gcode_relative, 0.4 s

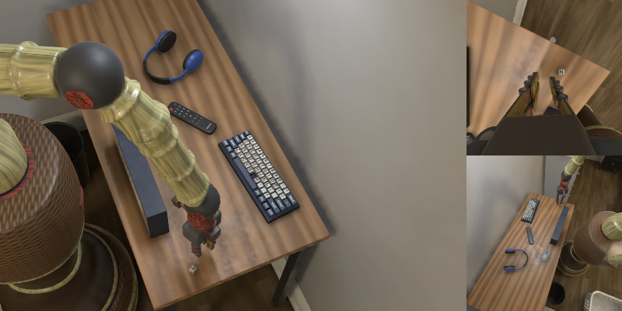R 513 -166 63, 1 1 -100, -73 -69 -1, 24. Base. Camera 456 -691 1401, 11 51 -85, 99 -13 5

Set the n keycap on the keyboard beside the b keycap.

G91 G1 X-23.3 Y-33.6 Z-19.7 A0.2 B-0.1 C3.1 S24.0
